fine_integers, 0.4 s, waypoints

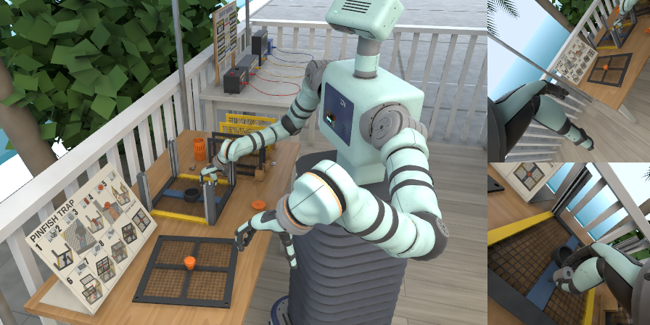R 430 -342 62, -1 1 -100, 87 -49 -1, 18, tips 13 23 104, 20 53 105, 5 54 105. L 433 482 468, 0 0 -100, -71 71 0, 81, tips 13 10 103, 18 -89 104, 3 -90 105. Base. Camera 590 981 972, -19 -83 -52, -97 23 -2
43008,-34221,6220,-27008,-15888,20,1792,1330,2320,10425,2004,5312,10513,492,5431,10548,43325,48195,46837,-12043,29015,5,8060,1275,1033,10331,1780,-8903,10426,343,-8951,10525,0,0,0

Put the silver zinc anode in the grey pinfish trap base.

42966,-34192,5818,-27059,-15933,61,350,1480,3595,10103,1902,4704,10374,474,4795,10302,43323,48201,46819,-12045,29020,-1,8060,1275,1033,10331,1781,-8902,10426,343,-8951,10525,5,1,4
